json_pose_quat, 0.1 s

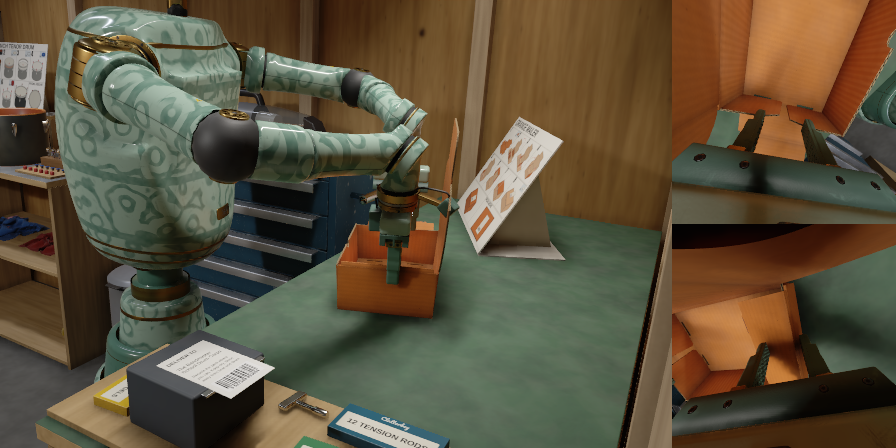R 528 -148 78, -1 17 -99, 7 -98 -17, 43. L 505 83 91, 0 -1 -100, -100 -8 1, 52. Base. Camera 637 -1109 450, -21 93 -29, 97 23 3
{"right": {"position": [0.528, -0.148, 0.078], "rotation": [0.083, -0.996, -0.034, 0.003], "gripper": 0.043}, "left": {"position": [0.505, 0.083, 0.091], "rotation": [0.006, 0.734, -0.679, 0.003], "gripper": 0.052}, "base": [0.000, 0.000, 0.000]}

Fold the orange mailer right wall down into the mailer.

{"right": {"position": [0.529, -0.148, 0.060], "rotation": [0.016, -0.999, -0.035, 0.001], "gripper": 0.041}, "left": {"position": [0.505, 0.084, 0.084], "rotation": [0.008, 0.735, -0.678, -0.001], "gripper": 0.053}}
